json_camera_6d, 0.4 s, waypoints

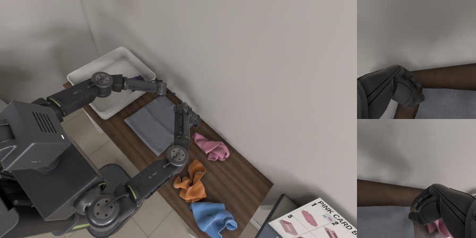R 86 21 1123, -15 45 88, 98 -1 17, 12, tips 12 27 105, 18 52 106, 3 52 105, -11 52 103, -23 53 92. L -103 -166 1191, -13 47 87, -6 87 -48, 15, tips 12 -26 105, 18 -53 105, 3 -53 105, -11 -54 102, -23 -55 92. Base. Camera 1828, 13 -45 -89
{"right": {"position": [0.086, 0.021, 1.123], "rotation": [-0.083, -0.893, 0.443, 0.985, -0.006, 0.173], "gripper": 0.012, "thumb": [0.012, 0.027, 0.105], "index": [0.018, 0.052, 0.106], "middle": [0.003, 0.052, 0.105], "ring": [-0.011, 0.052, 0.103], "little": [-0.023, 0.053, 0.092]}, "left": {"position": [-0.103, -0.166, 1.191], "rotation": [0.990, 0.116, 0.084, -0.061, 0.874, -0.482], "gripper": 0.015, "thumb": [0.012, -0.026, 0.105], "index": [0.018, -0.053, 0.105], "middle": [0.003, -0.053, 0.105], "ring": [-0.011, -0.054, 0.102], "little": [-0.023, -0.055, 0.092]}, "base": [0.000, 0.000, 0.000]}

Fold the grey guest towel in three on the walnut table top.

{"right": {"position": [0.089, 0.022, 1.127], "rotation": [-0.091, -0.894, 0.438, 0.985, -0.017, 0.171], "gripper": 0.022, "thumb": [0.012, 0.022, 0.105], "index": [0.018, 0.055, 0.106], "middle": [0.003, 0.056, 0.105], "ring": [-0.011, 0.056, 0.103], "little": [-0.023, 0.058, 0.092]}, "left": {"position": [-0.103, -0.167, 1.195], "rotation": [0.990, 0.119, 0.079, -0.068, 0.878, -0.474], "gripper": 0.026, "thumb": [0.012, -0.021, 0.105], "index": [0.018, -0.058, 0.105], "middle": [0.003, -0.058, 0.105], "ring": [-0.011, -0.059, 0.102], "little": [-0.023, -0.060, 0.092]}, "base": [0.000, 0.000, 0.000]}
